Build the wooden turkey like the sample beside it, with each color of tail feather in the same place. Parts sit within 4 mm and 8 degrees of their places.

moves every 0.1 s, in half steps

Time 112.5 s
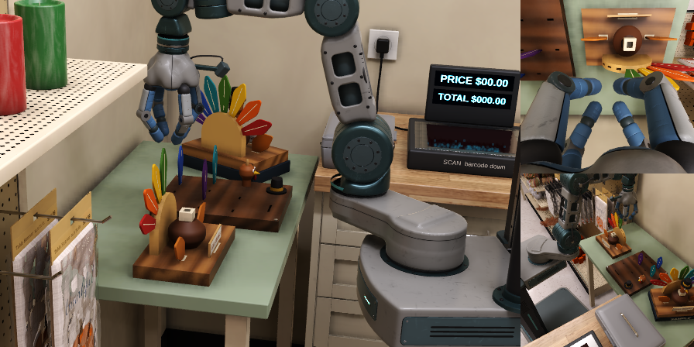C519 R461621649497600504418500443029t500476658i524500658m500524658r476500658e534556633

R523530600513498498500
R525534600511498498500
R525534600511500498500
R527534600511500498500
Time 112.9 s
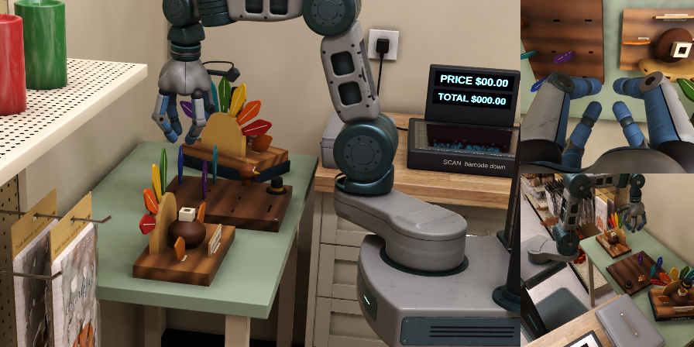C519 R467628670498599511418505442029t500476658i524500658m500524658r476500658e534557638

R527534598511500498500
R525534598511500498500
R525530600511500498500
R525530600511500496500e491518541
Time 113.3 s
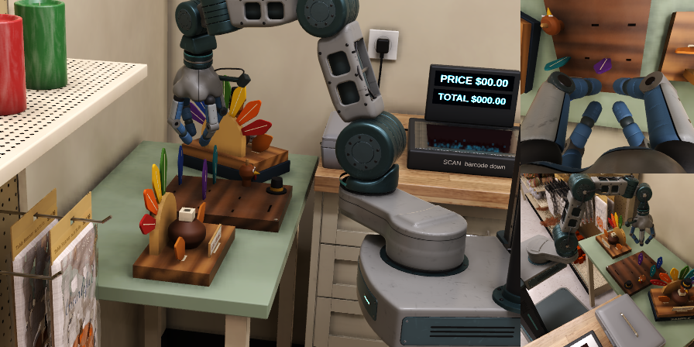C519 R472635692500598518419511443029t500476658i524500658m500524658r476500658e533559645

R525530598511500496500
R526536596511502496500
R523540589511502496500
R515540566509500497500
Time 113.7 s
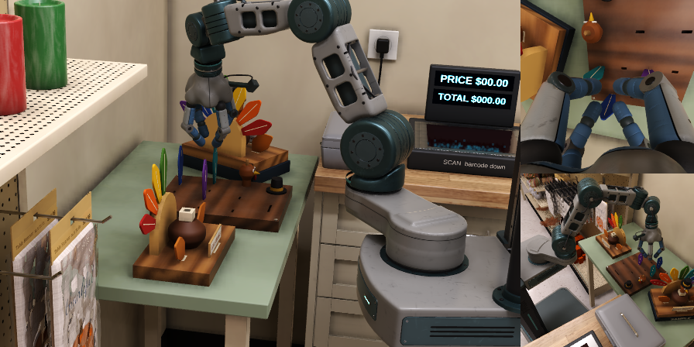C519 R478643712504597524419517444029t500476658i524500658m500524658r476500658e529563654

R509536540506500499500
R505522517
hold
hold
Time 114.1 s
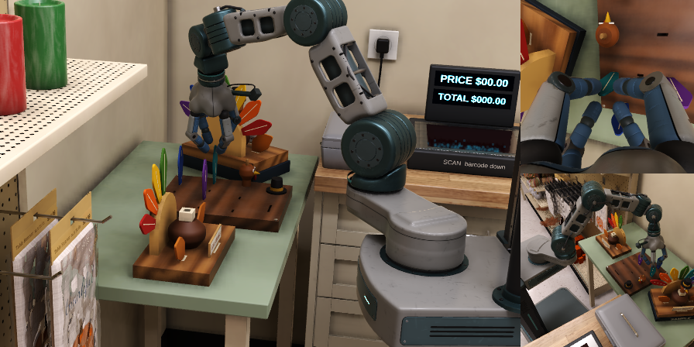C519 R479648718504596527419519445029t500476658i524500658m500524658r476500658e528565657

hold
R498500500
Rt500505500i495500500m500494500r506500500
R499512504
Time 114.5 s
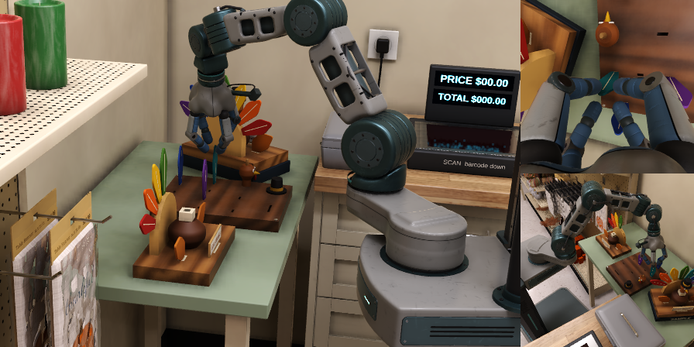C519 R479648718504596527419519445027t500477658i523500658m500523658r476500658e528565657

R501524506t500505500i495500500m500494500r506500500
R502534511t500505500i494500500m500494500r506500500
R502534511t500505500i495500500m500494500r506500500
R500532510t500505500i495500500m500494500r506500500
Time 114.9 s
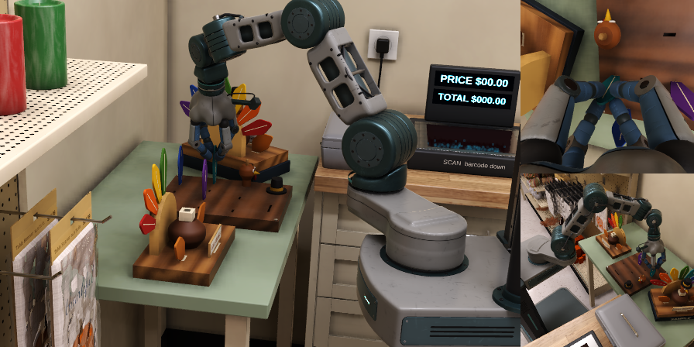C519 R479654720504596527419519445013t500484658i517500658m500516658r484500658e527567659

R501528508t500506500i494500500m500494500r506500500
R501516504t500501499i498500499m500497499r503500499
Rt500506496i490500494m500490494r511500494
R500500500t500511493i482500489m500481488r519500488
